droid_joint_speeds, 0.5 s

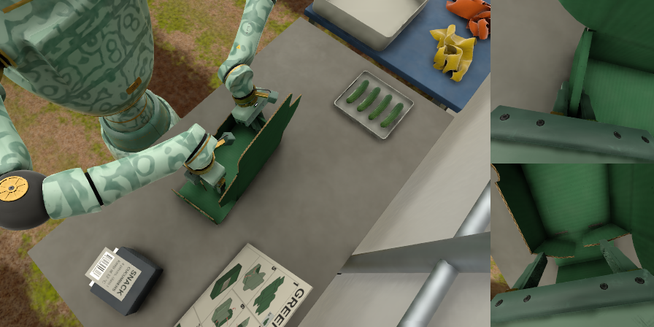R joints 98 26 -107 93 115 -87 5, 493 -113 88, -2 0 -100, 100 -5 -2, 92. L joints 93 30 -117 104 63 -69 111, 526 126 29, 47 -4 -88, -5 -100 1, 13. Torso joints 298. Base. Camera 709 -260 813, -19 31 -93, 84 54 1

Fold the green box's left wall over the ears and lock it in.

[0.00, 0.00, 0.00, 0.00, 0.00, 0.00, 0.00, 0.16, 0.01, 0.01, 0.00, 0.01, 0.01, -0.01, 0.00, 0.94, 0.000, 0.000, 0.000, 0.000]
